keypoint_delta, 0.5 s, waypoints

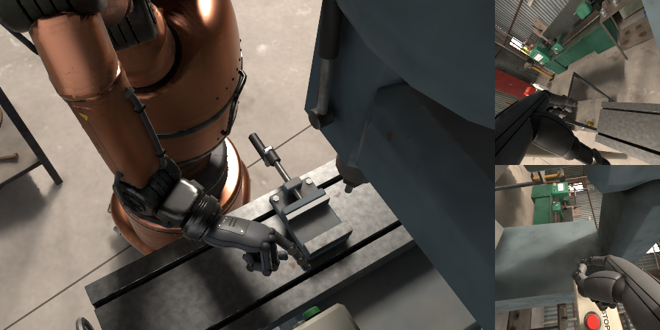R 32 709 222, 34 75 -56, 91 -42 -1, 0, tips 27 66 79, 24 92 102, 5 34 54, -8 31 49. L 368 563 609, 0 100 0, -99 0 13, 81, tips 13 10 103, 18 -89 104, 3 -89 105, -11 -90 102. Camera 1873, 0 87 49, 100 0 0

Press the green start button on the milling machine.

R463529503537449465530438465t500500500i500499500m500500500r500500500 L500500500
